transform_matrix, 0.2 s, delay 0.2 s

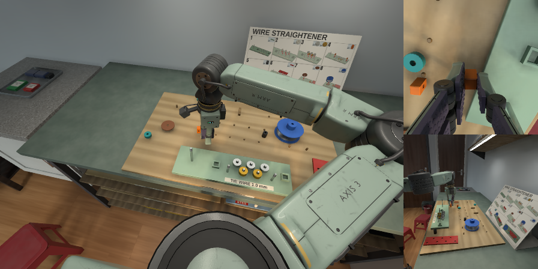R 608 76 833, 0 0 -100, -96 -29 0, 14. Base. Camera 231 17 1316, 62 13 -77, 21 -98 0
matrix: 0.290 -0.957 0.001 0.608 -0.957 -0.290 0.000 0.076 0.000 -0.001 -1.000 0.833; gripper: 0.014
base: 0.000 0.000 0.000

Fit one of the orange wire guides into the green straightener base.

matrix: 0.579 -0.815 -0.002 0.585 -0.815 -0.579 0.003 -0.004 -0.004 0.000 -1.000 0.870; gripper: 0.010
